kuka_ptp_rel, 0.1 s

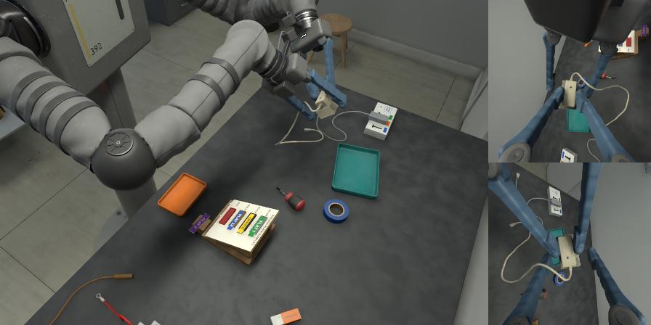R joints 81 17 -82 103 -164 84 147, 623 93 230, 67 34 -66, 71 0 71, 75. L joints 38 38 -25 113 -135 79 92, 607 124 246, 53 -67 -52, -70 -1 -71, 23. Camera 712 -576 792, -26 59 -77, 91 41 1

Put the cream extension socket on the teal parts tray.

R: PTP_REL {A1 -0.05, A2 0.11, A3 -0.01, A4 0.08, A5 -0.02, A6 -0.04, A7 0.01}
L: GRIP(0.0)
